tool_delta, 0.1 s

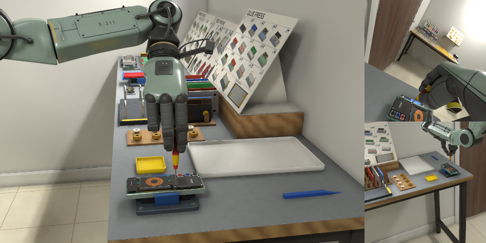R -14 289 660, 3 99 -12, 0 -12 -99, 1, tips 21 45 148, 31 67 150, 8 63 149, -14 50 71. Base. Camera 425, 0 35 94, 100 0 0

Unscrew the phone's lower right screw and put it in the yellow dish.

R500500502500500500499t501504499i499494498m500500500r500500499 B500500500
